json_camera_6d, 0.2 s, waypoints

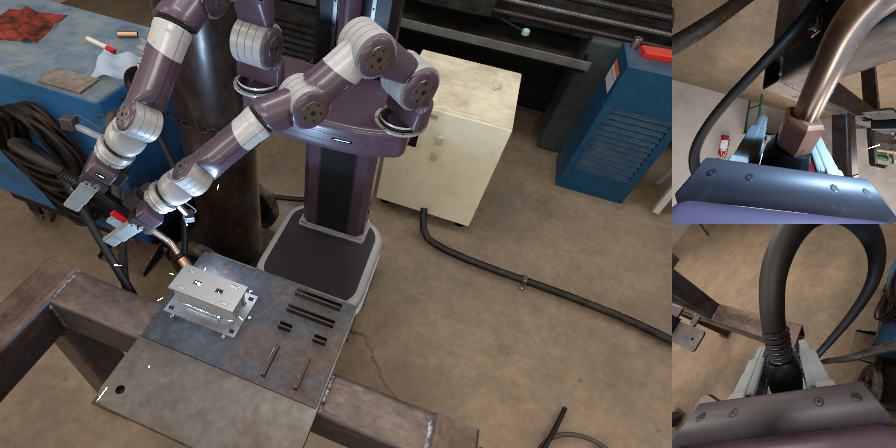R -519 -57 881, -72 59 36, -17 -66 73, 42. L -479 13 945, -84 50 23, 22 69 -69, 47. Base. Camera 1528, 8 -67 -74
{"right": {"position": [-0.519, -0.057, 0.881], "rotation": [-0.668, -0.469, -0.578, -0.170, -0.660, 0.731], "gripper": 0.042}, "left": {"position": [-0.479, 0.013, 0.945], "rotation": [0.500, 0.524, 0.689, 0.220, 0.693, -0.686], "gripper": 0.047}, "base": [0.000, 0.000, 0.000]}

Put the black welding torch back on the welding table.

{"right": {"position": [-0.516, -0.061, 0.880], "rotation": [-0.666, -0.452, -0.593, -0.165, -0.686, 0.709], "gripper": 0.031}, "left": {"position": [-0.492, 0.006, 0.939], "rotation": [0.485, 0.545, 0.684, 0.195, 0.695, -0.692], "gripper": 0.038}, "base": [0.000, 0.000, 0.000]}
